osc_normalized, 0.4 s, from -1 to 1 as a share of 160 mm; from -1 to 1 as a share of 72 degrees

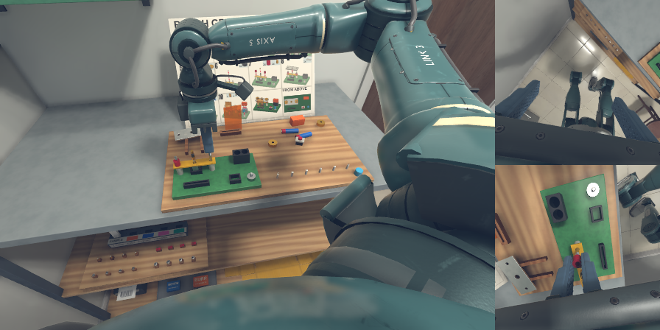R 444 -236 109, 0 0 -100, -86 50 0, 13. L 376 179 340, 0 0 -100, 0 -100 0, 110. Base. Head -40 46. Camera 91 -52 442, 53 -45 -72, -65 -76 0

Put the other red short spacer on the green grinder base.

[-0.004, 0.001, -0.024, 0.000, 0.000, 0.000, 0.83, 0.000, 0.000, 0.000, 0.000, 0.000, 0.000, -1.00, 0.000, 0.000, 0.000, 0.000, 0.000]
